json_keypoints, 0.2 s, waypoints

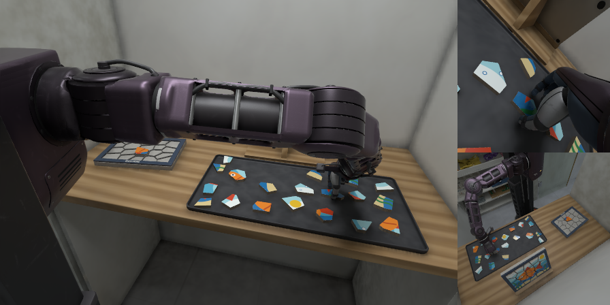R 289 -632 845, 3 -1 -100, 98 -18 3, 26, tips 12 12 104, 13 66 105, 5 37 63, -8 34 55, -18 33 50. Base. Camera -299 -332 1307, 87 -1 -50, -1 -100 0
{"arm": {"points": [285.3, -631.5, 964.8, 265.9, -628.0, 844.2, 311.4, -636.4, 845.5], "thumb": [12.4, 12.3, 104.1], "index": [12.9, 65.9, 105.2], "middle": [5.1, 36.7, 62.8], "ring": [-8.1, 33.8, 55.5], "little": [-17.9, 32.9, 50.2]}, "base": [0.0, 0.0, 0.000]}

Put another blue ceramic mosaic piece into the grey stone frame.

{"arm": {"points": [285.5, -632.0, 958.9, 266.1, -628.5, 838.3, 311.4, -636.9, 839.6], "thumb": [12.2, 12.2, 104.4], "index": [13.0, 66.1, 105.3], "middle": [5.4, 36.7, 62.5], "ring": [-8.9, 33.3, 55.0], "little": [-17.7, 32.9, 50.3]}, "base": [-0.1, 0.1, 0.000]}
